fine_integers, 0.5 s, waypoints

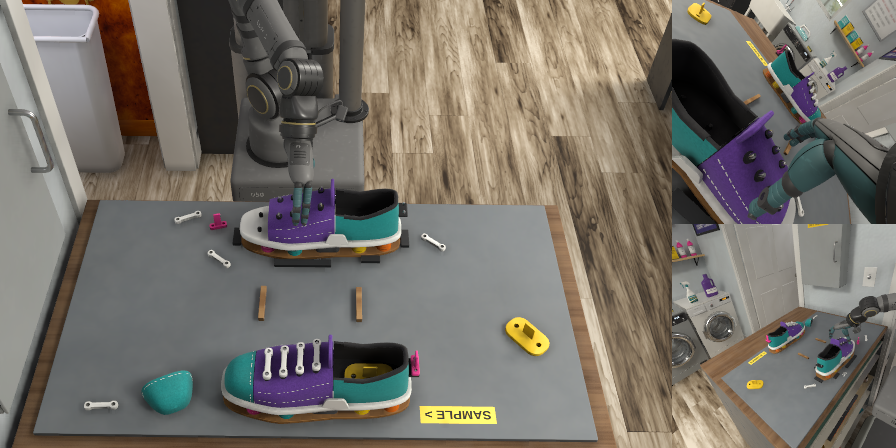R 395 66 979, 0 -7 -100, 100 2 0, 81, tips 13 -9 104, 18 88 104, 3 89 105. Base. Camera 1359 125 1997, -67 0 -75, -1 100 1
39468,6627,97922,21661,22084,-791,8060,1266,-891,10369,1762,8842,10425,302,8940,10468,0,0,0

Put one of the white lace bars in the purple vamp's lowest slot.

42744,-2638,94840,15907,26884,-234,6511,1266,9,10469,1753,7781,10540,305,7755,10513,-2,5,1
